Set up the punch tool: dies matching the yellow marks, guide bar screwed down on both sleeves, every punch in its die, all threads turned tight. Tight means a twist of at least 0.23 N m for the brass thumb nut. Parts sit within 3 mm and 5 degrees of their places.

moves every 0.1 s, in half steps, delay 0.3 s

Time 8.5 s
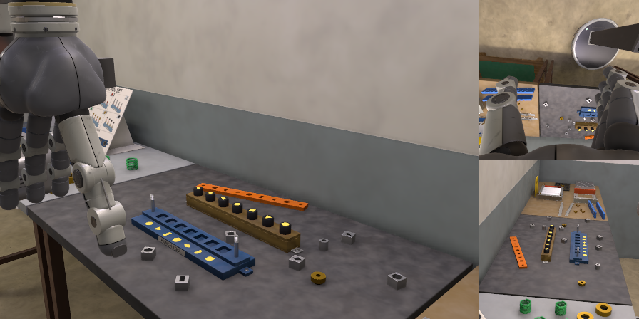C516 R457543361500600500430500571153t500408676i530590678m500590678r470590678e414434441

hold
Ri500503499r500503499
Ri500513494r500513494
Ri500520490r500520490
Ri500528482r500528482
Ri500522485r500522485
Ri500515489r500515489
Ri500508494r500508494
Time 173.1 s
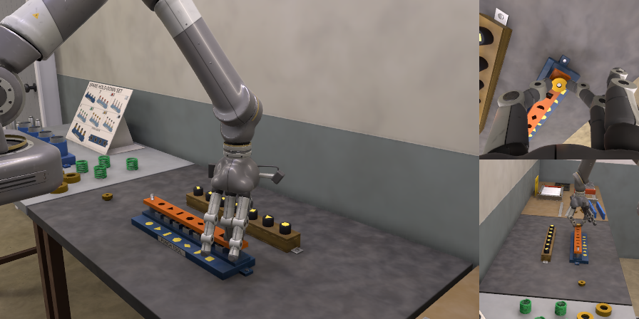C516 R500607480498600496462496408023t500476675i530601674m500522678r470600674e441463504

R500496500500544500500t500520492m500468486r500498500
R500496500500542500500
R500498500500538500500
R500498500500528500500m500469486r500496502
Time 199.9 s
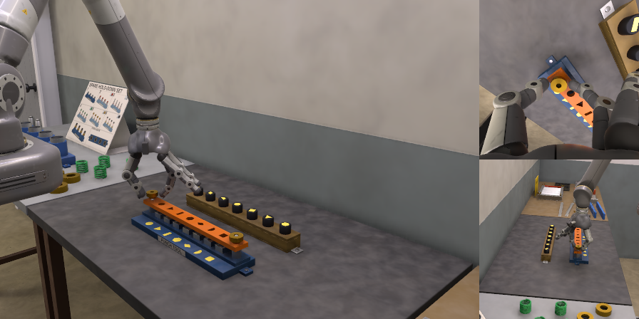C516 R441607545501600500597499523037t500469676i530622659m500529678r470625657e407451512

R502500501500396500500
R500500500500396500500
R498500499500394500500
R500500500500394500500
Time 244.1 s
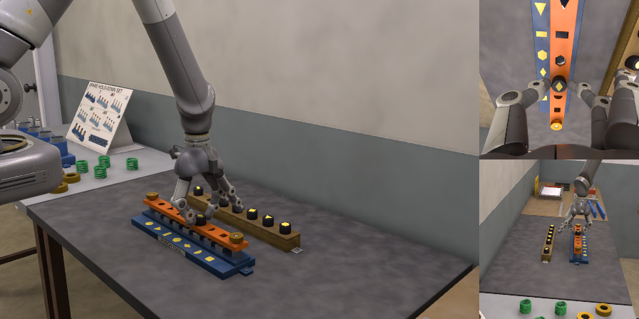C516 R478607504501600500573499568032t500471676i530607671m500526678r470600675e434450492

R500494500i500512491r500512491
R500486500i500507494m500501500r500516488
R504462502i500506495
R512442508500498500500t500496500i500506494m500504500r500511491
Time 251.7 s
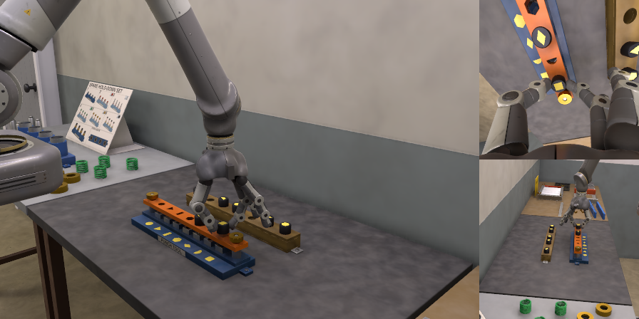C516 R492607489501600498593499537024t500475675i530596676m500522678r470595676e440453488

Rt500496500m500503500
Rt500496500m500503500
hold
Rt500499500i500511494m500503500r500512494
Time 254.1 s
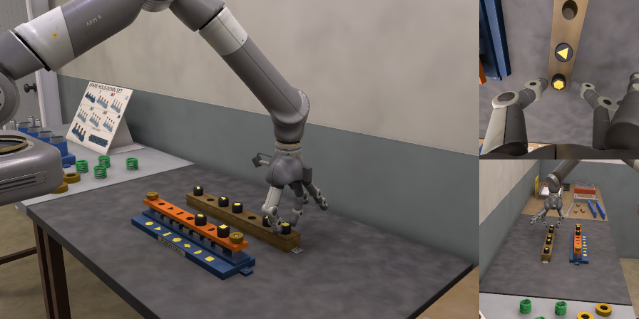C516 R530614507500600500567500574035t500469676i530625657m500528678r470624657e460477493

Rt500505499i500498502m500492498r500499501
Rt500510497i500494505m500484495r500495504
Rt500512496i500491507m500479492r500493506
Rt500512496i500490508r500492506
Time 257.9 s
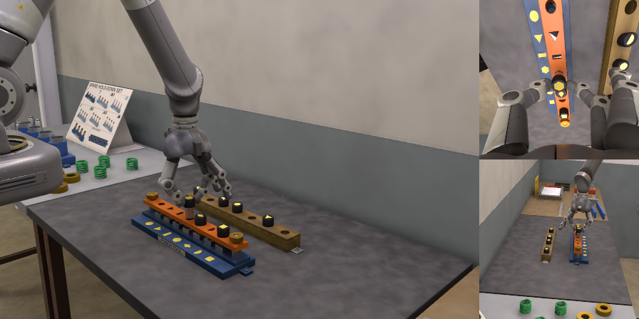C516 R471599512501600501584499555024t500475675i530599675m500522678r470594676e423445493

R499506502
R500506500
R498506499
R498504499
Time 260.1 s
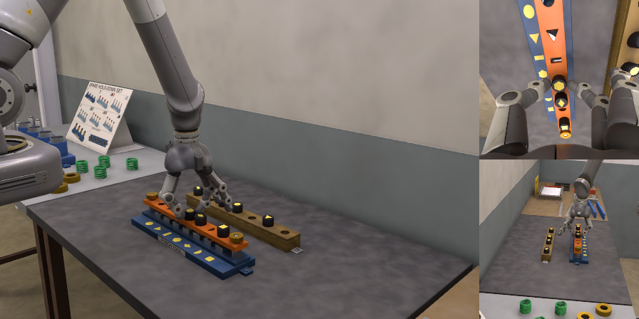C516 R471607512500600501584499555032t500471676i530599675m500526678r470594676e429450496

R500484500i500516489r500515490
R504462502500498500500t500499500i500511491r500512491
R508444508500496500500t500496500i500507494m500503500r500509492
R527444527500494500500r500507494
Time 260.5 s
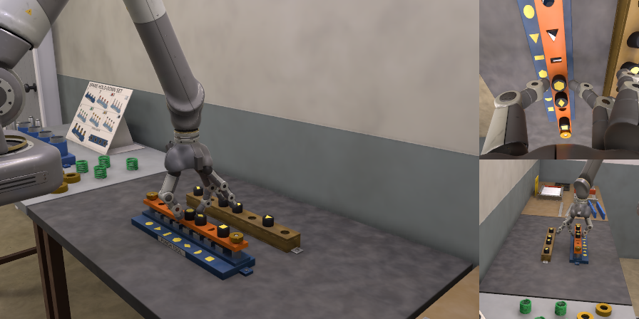C516 R471606512501600501584499555035t500470676i530615665m500528678r470613666e428449495

R548458545i500503497
R564482559497494501500i500503497
R568504563497494501500e530538546
R570512564500494500500i500503497e536544547
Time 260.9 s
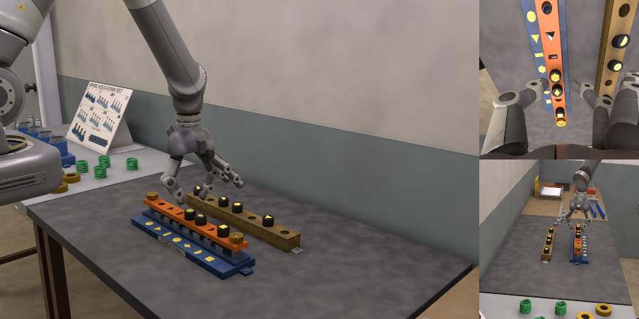C516 R475595516501600501582498557040t500467676i530620661m500531678r470623658e423445493

R568516563501494498500i500503497
R562530558501494498500i500503497r500501500
R552548550500494500500i500507494
R535564531502494501500
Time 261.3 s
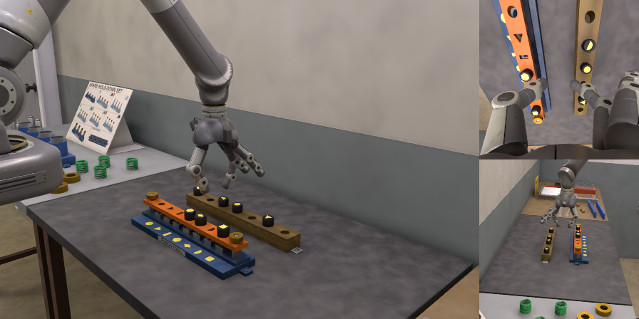C516 R490596530500600500579500561042t500466676i530618662m500531678r470624657e431455503

R516570514503496499500i500507494
R505554504
R500532500t500504500m500495500
R498516499t500511500m500489500
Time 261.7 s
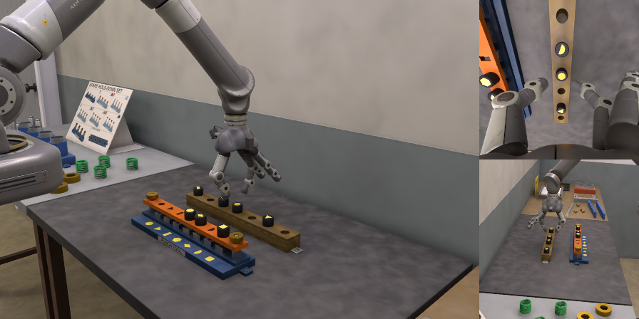C516 R500607539499600499577501564042t500466676i530623659m500531678r470625657e440468510

R498508499t500503499i500499500m500494498r500499501
Rt500502500i500500499m500497500r500500499
Rt500505500i500501499
Rt500504501m500501501
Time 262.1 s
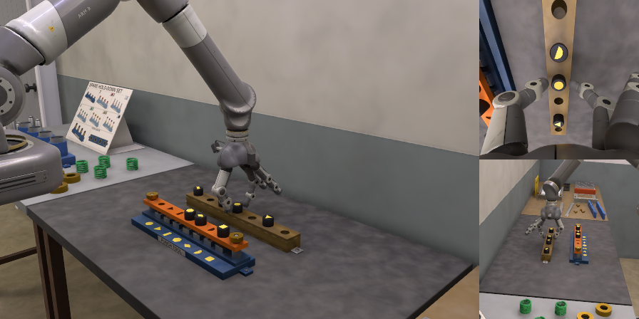C516 R500614540500600500577500564031t500471676i530625657m500525678r470625657e442470511

Rt500504500m500501500r500502498
Rt500502499i500498502m500493498
Rt500506497i500494506m500485495r500501500
Rt500511496i500493506m500478492r500496503
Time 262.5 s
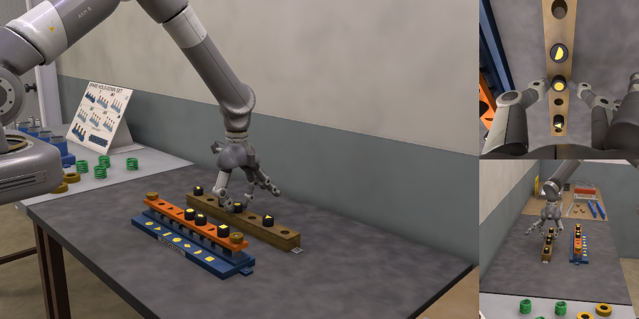C516 R500614540500600500577500564028t500474676i530625656m500525678r470620661e442470511

Rt500511496i500493506r500493506
Rt500513496i500490508m500480493r500492506
R500496500i500493505m500481493r500492506
R500492500i500494504r500492505
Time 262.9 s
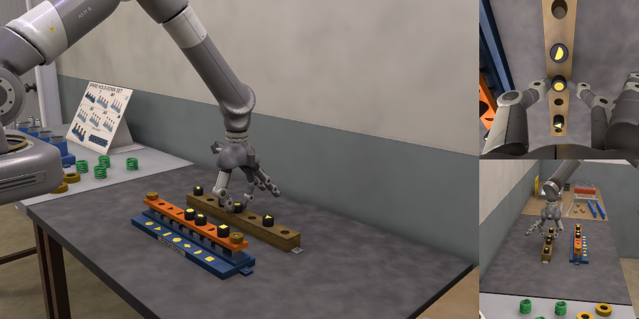C516 R500614540500600500577500564024t500475675i530619662m500522677r470618663e442470511

R500482500r500492505
R500472500i500496503r500494504
R500462500i500495503r500494504
R495456498
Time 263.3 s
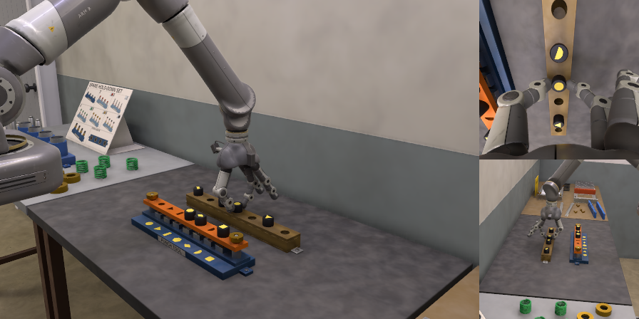C516 R500613540500600500577500564024t500475675i530609669m500522677r470609670e441469511

R469452497i500499500r500498501
R439452495i500498501
R413462494i500497501
R400474493i500495502r500499500
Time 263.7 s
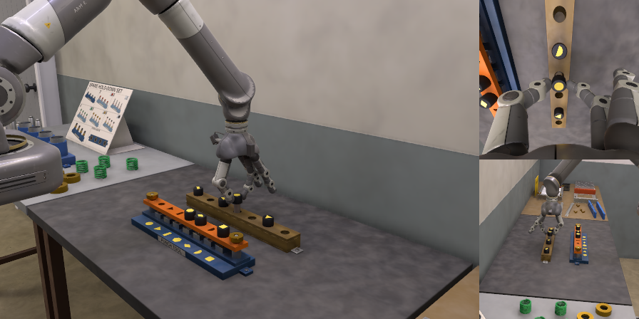C516 R499605539500600501577500564024t500475675i530604672m500522677r470602674e436462508

R395482495500498500500
R393486494i500495502r500498501
R392490491i500495502r500497501
R397492491
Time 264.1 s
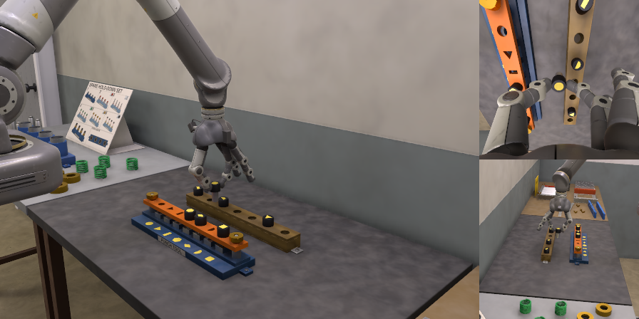C516 R479597538501600501577499564024t500475675i530600674m500522677r470601674e423451504

R410498495
R430504495r500496501
R460510497
R483512499
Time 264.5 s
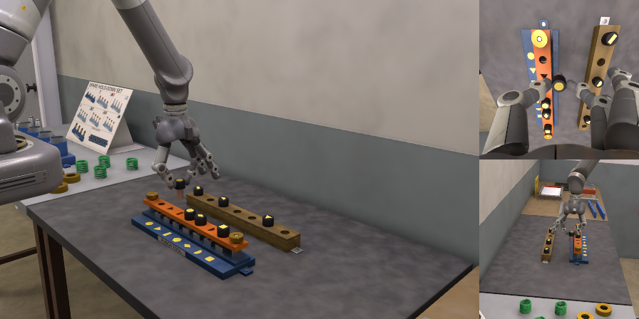C516 R456596536501600501576498565024t500475675i530596676m500522677r470598675e411444501

R496510500
R500508500
hold
hold
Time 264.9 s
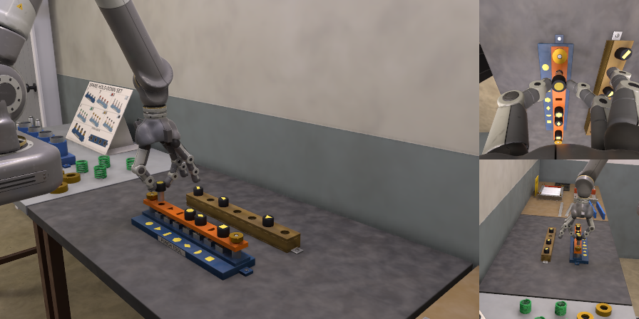C516 R448598536501600501576499565024t500475675i530595676m500522677r470594676e409444502

hold
hold
R500500500
hold
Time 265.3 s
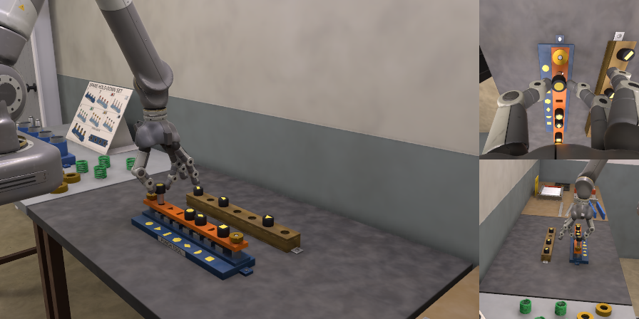C516 R448599536500600501576499565024t500475675i530595676m500522677r470594676e410445502

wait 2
R502498501
R502500501500502500500
R502500501498502499500
R502500501
R500502500
R500504500
R500504500
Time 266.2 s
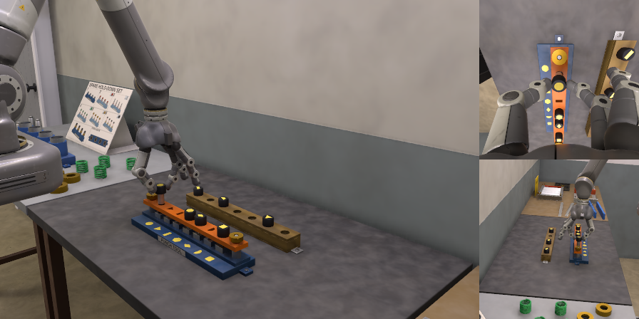C516 R449599536501600500577499564024t500475675i530595676m500522677r470594676e410445503

R500506500
R500506500
hold
R500500500
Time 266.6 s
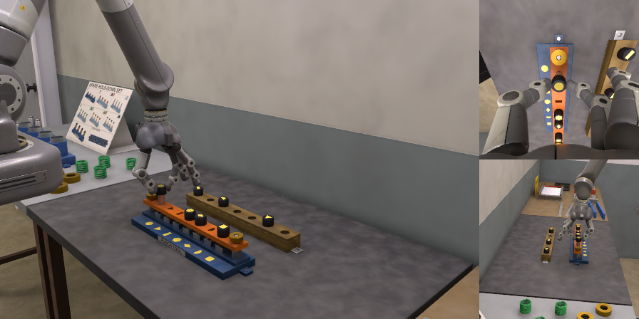C516 R449600536501600500577499564024t500475675i530595676m500522677r470594676e410446504

hold
hold
R500502500
R500508500
R500514500
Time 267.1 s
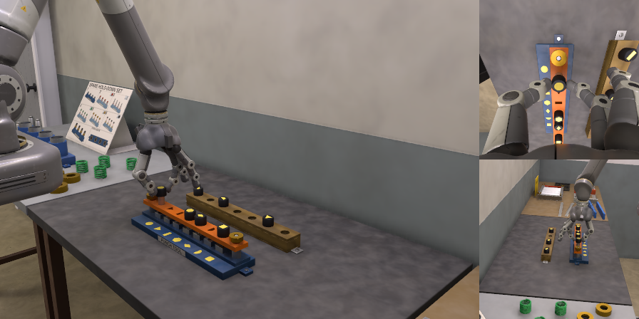C516 R449601536501600500577499564024t500475675i530595676m500522677r470594676e411446504

R501520498
R499520497
R500518500t500510497m500486496
R500514500t500503499m500495499
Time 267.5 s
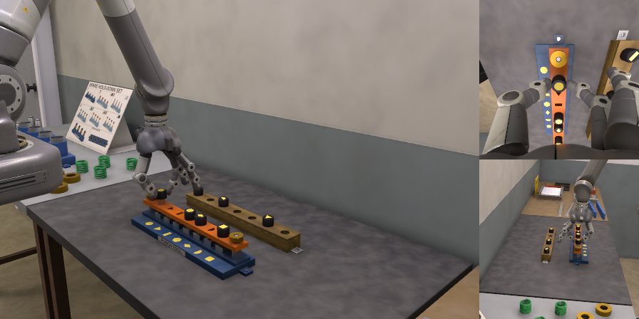C516 R449604536501600500577500564024t500475675i530595676m500522677r470594676e412448506

Rt500499500m500501500
R500500500t500497500m500502499
Rt500497500m500503500
Rt500497500
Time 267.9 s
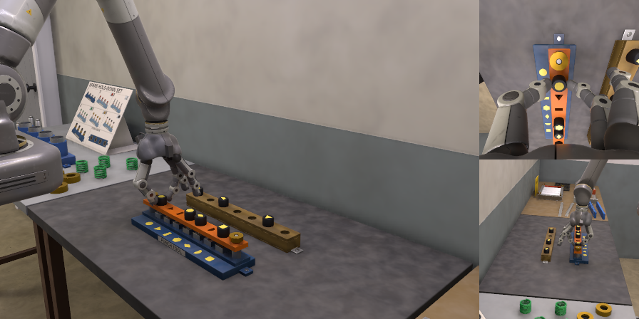C516 R449607536501600500577500564026t500474676i530595676m500523678r470594676e414450508

Ri500502499m500502500r500502499
Rt500498500i500514493m500502500r500514493
Ri500517491m500502500r500520489
R500494500i500516490
R500484500500496500500t500499500i500516489r500517488
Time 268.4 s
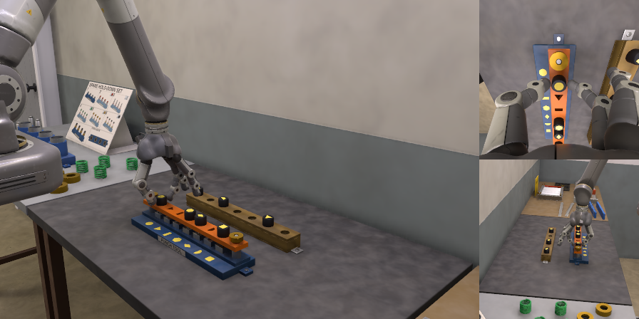C516 R449607536501600500577499564032t500471676i530596675m500526678r470595675e414450508

R503462503500484500500i500513490
R507444510500468500500t500496500i500510492m500504500r500509493
R518446532500456500500r500505496
R534464557500452500500i500505496e505504502
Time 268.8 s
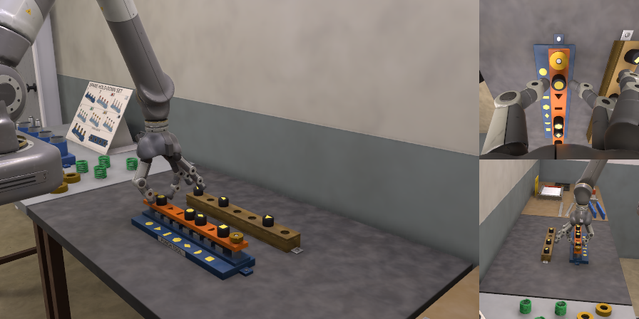C516 R449603537501600500573499568035t500470676i530620661m500528678r470619661e412447505

R544490572499450502500i500505496
R547512578497448501500r500501499
R548520578500448500500
R548522578502450501500
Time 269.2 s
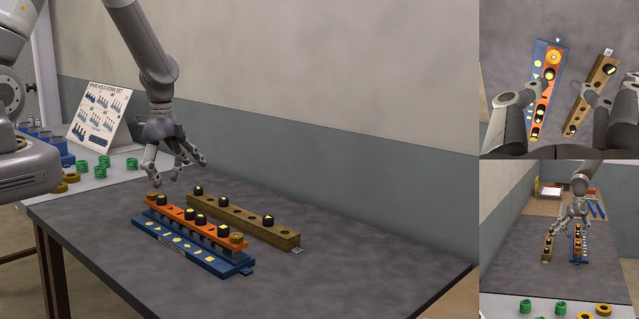C516 R454595545501600501548499587042t500467676i530622659m500531678r470624658e414447504

R545528575502450501500
R542536569501450498500
R528552550501454498500
R515562526503462499500
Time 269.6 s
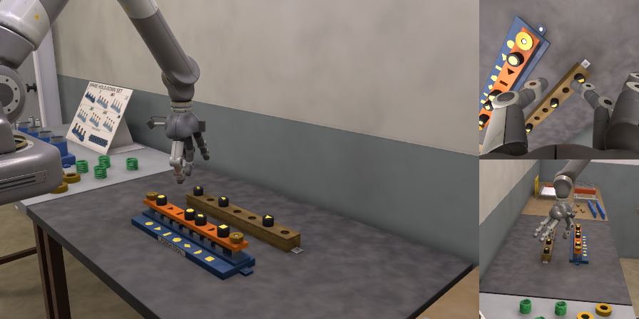C516 R464599563499600500511500599042t500466676i530623658m500532678r470624657e424458513

R507550510503478499500
R504532502t500504500m500496500
R498516499t500511500m500489500
R498506499t500503499i500501499m500495499r500499501
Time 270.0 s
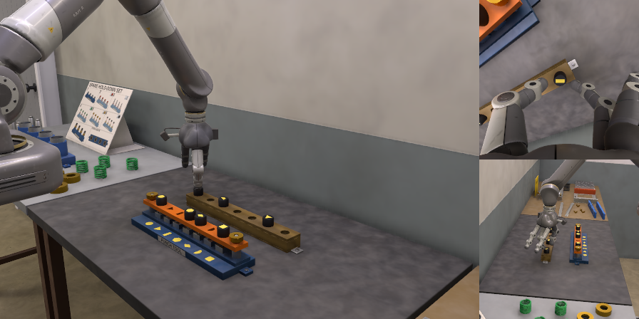C516 R470611572500600499478500598042t500466676i530623658m500532678r470625657e432469519

Rt500502500m500498500r500501500
Rt500501500m500499500
R500500500t500507499i500500499m500491498r500497503
Rt500512497i500497503m500483495r500493506
